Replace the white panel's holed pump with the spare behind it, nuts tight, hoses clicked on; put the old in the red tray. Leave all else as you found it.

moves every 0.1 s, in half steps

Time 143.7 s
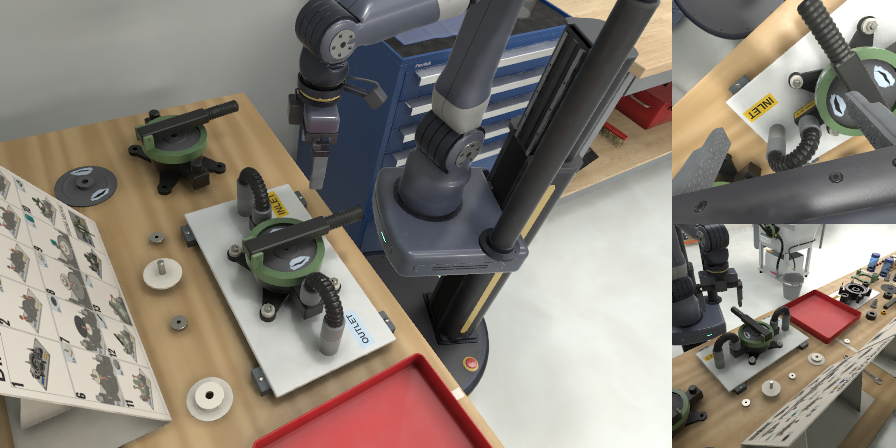C547 R509644415499600501515501401110e579568460

R501500502
R501496502
R500484500e500484500
R498468501e499468498
R500456503e500460500
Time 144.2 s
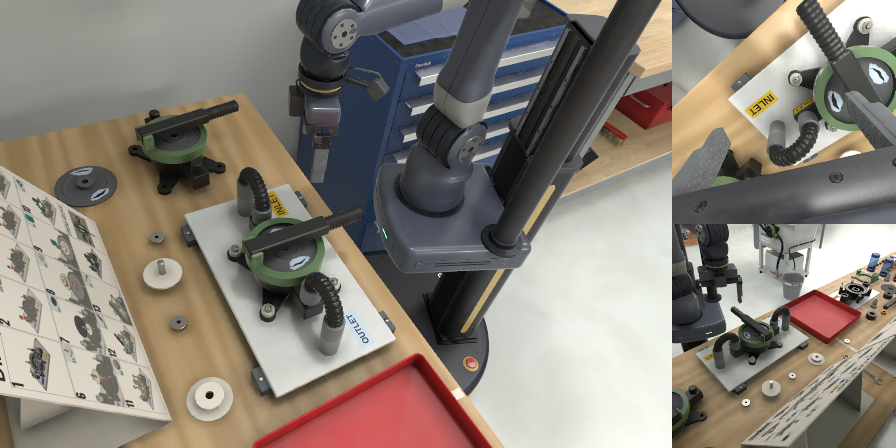C547 R509640415499600501515501401110e579565460

R501448502e501460502
R501452502e501460502
R501460502e500460500
R498462501e499458498
R500458500e499458498
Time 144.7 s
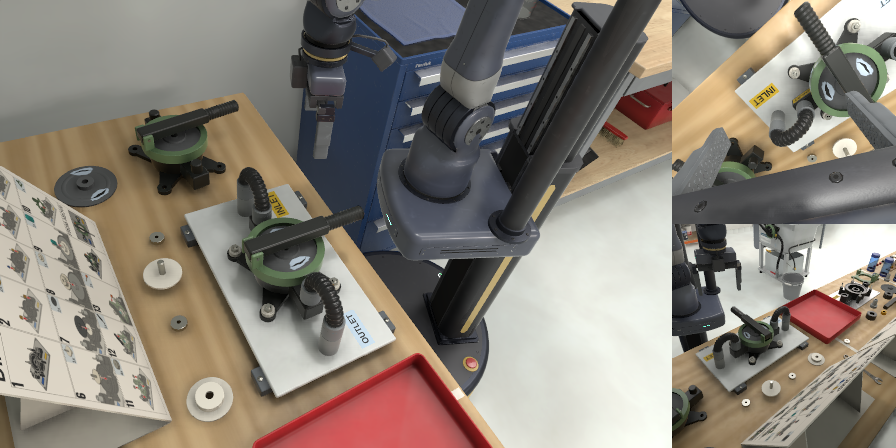C547 R509627415499600501514501401110e579554461

R501458502e500458500
R501458502e500458500
R500458503e500458500
R500462503e500458500
R501476502e499462498
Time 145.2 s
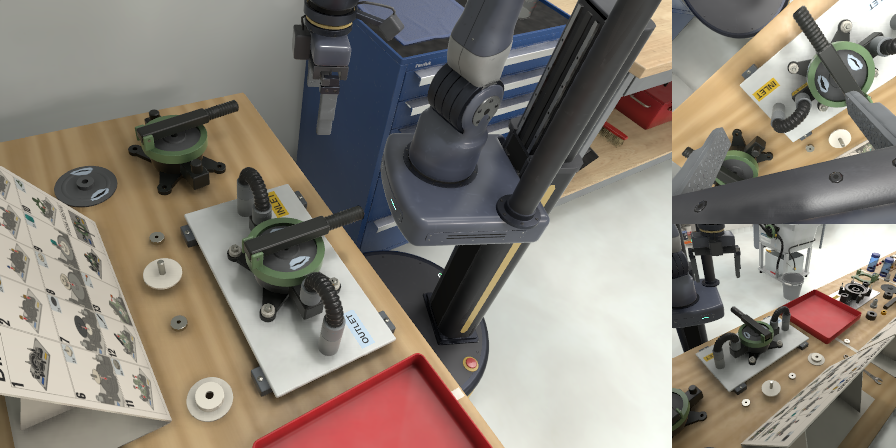C547 R509616415499600501515501401110e579542461

R500490500
hold
hold
hold
hold
B500500501
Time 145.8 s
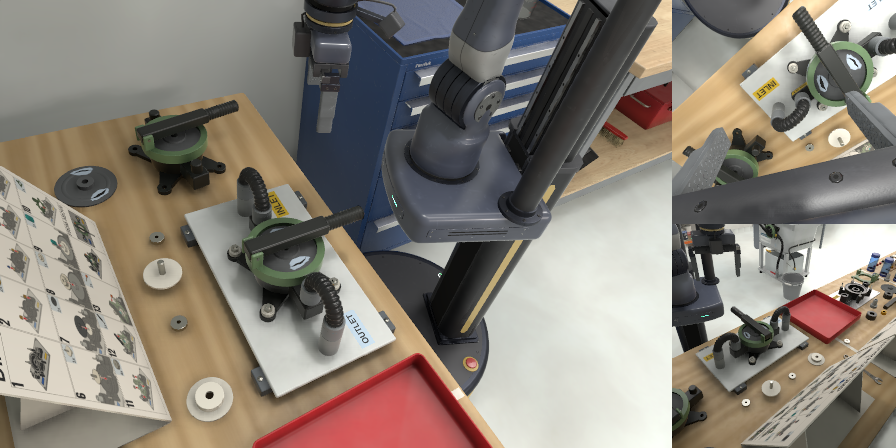C547 R509615415499600501515501401110e579540460

B502501510
B506501526
B509502542
B511503553
B513504563
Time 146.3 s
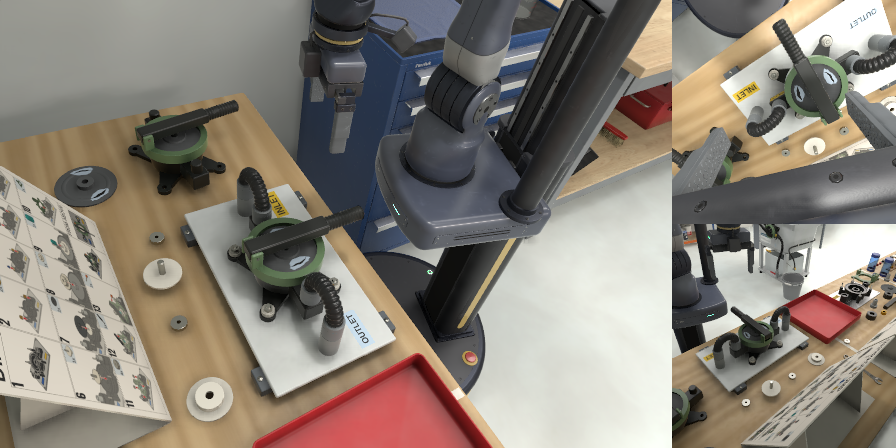C547 R513615401499600500528501404110e576540457

B514505567
B514505565
B513504560
B510502549
B507502535
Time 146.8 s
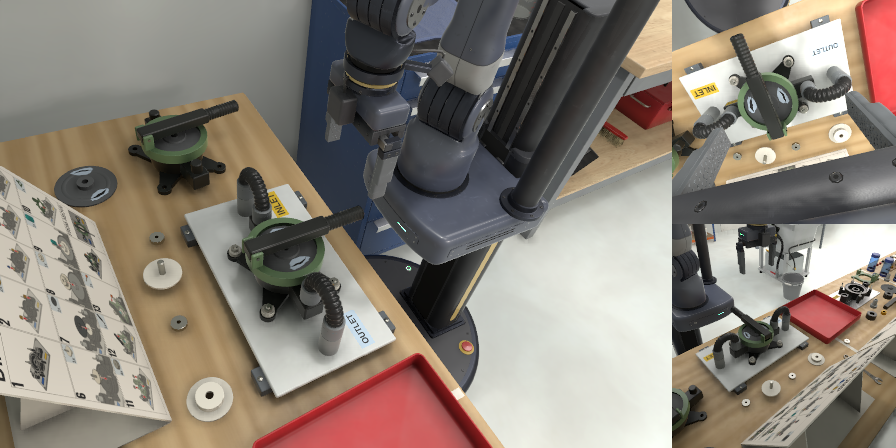C547 R522615382499600501547501412110e572540449

B504501519
hold
hold
hold
hold
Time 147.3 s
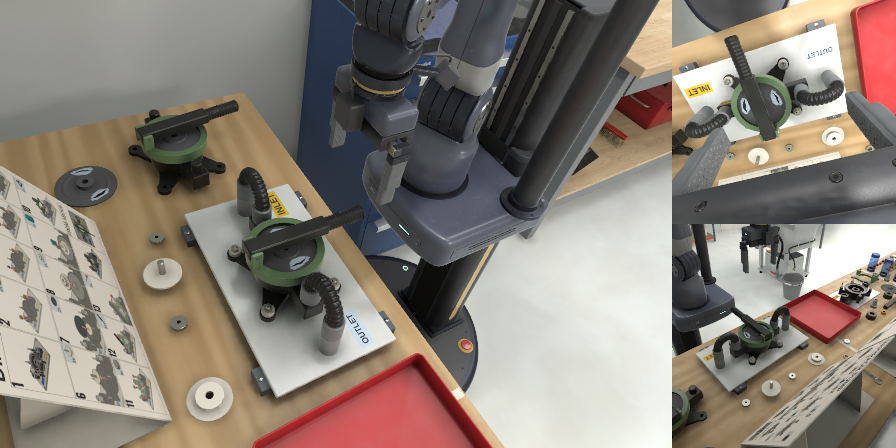C547 R524615380499600500550501413110e572540448

R497508497500512500460
R497518490500528500460
R494536479500552500460
R489550470500572500460
R487562464500586500460
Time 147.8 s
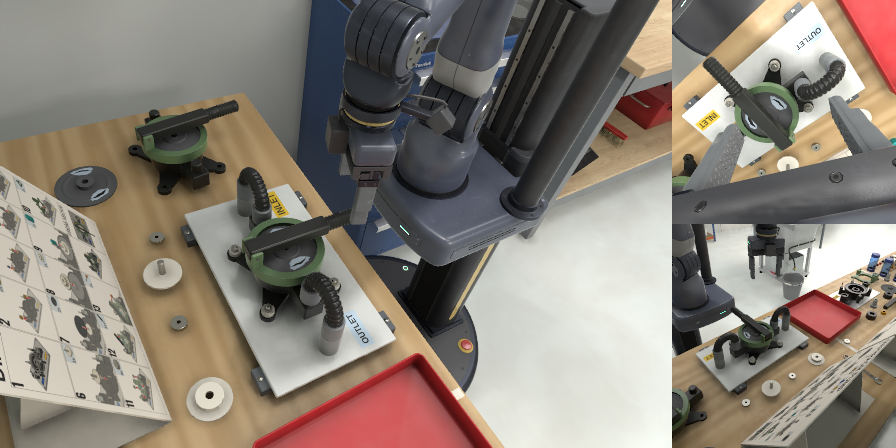C547 R522625374499600501507501400078e568540442

R486564463500592500464
R486564460499594498500
R486564460497594500500
R487562464498590501500
R489554468500582500500
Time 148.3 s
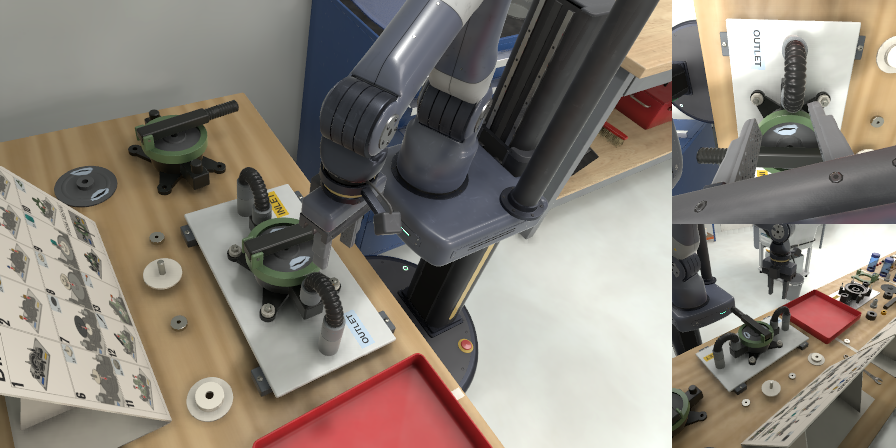C547 R518643363500600500428501430046e559544428

R491538476500560500500
R494524487498536501500
R496510495498518501500
R500502500
hold
hold
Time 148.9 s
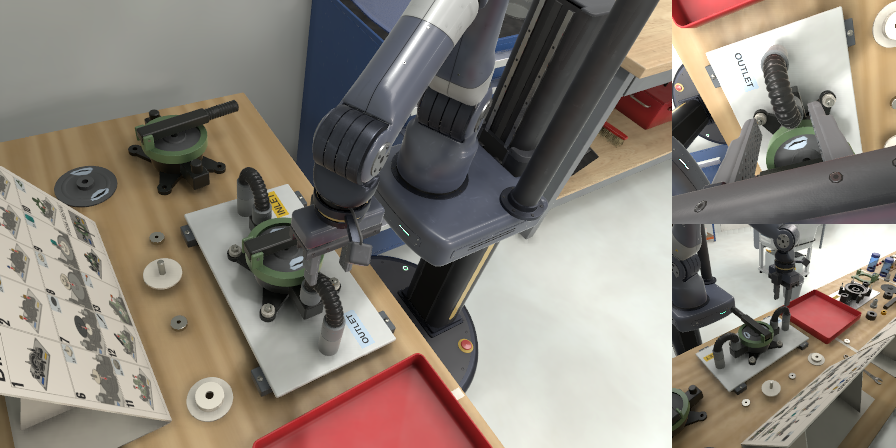C547 R517647360500600500413500450046e556546422

hold
hold
R500498503
R501498504
hold
R500498503
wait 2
R500508503
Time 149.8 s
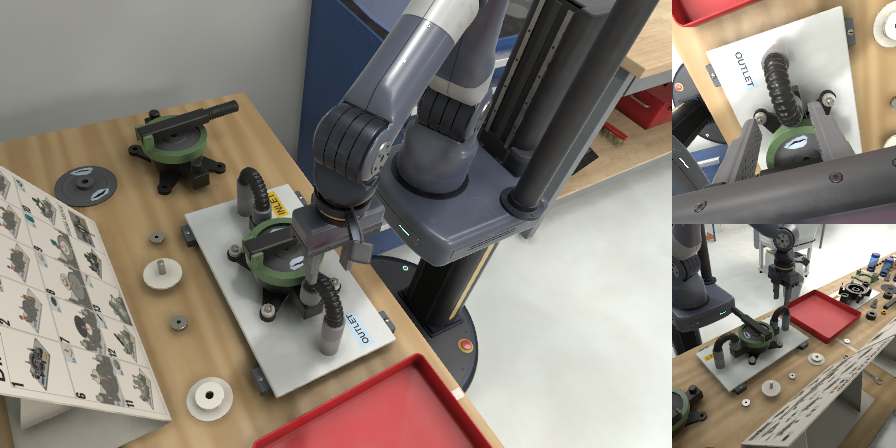C547 R517647360500600500413500450046e556546423

R501522502
R500538500
R502548499
R500542500
R500528500
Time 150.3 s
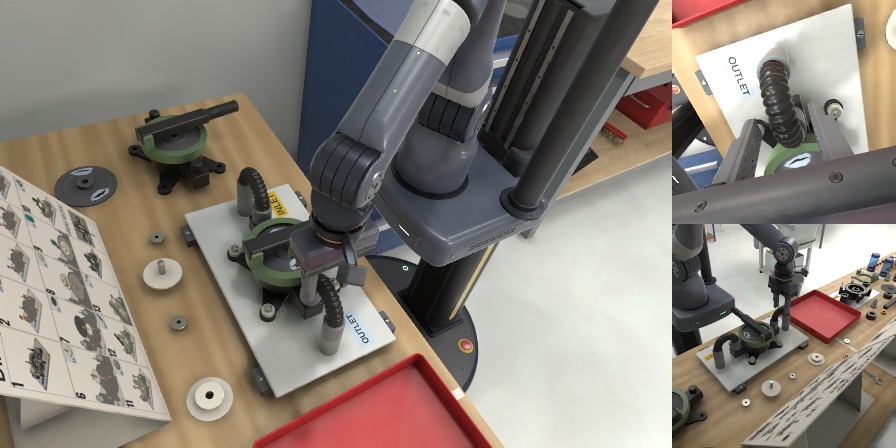C547 R517657360500600500414500450046e553548418

R501516502
R501510502
R500504503
hold
hold
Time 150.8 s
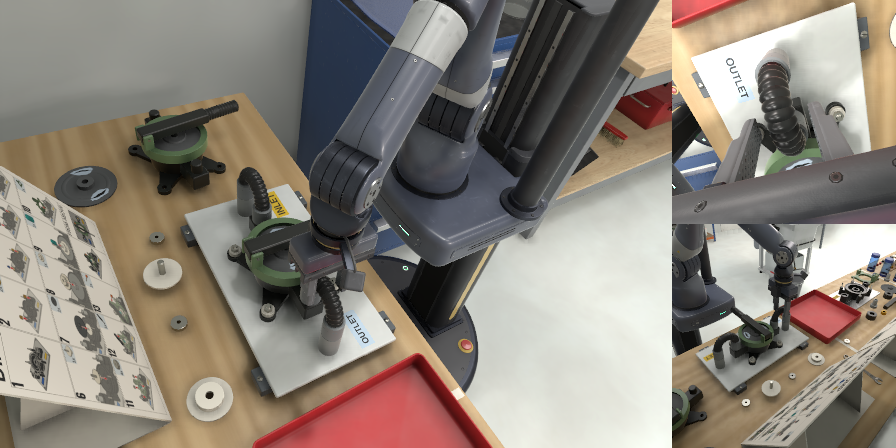C547 R517660360500600500414500450046e553549417

R501500502500500500460
R501500502500500500460
R498500501500500500460
R498498501500500500464
hold
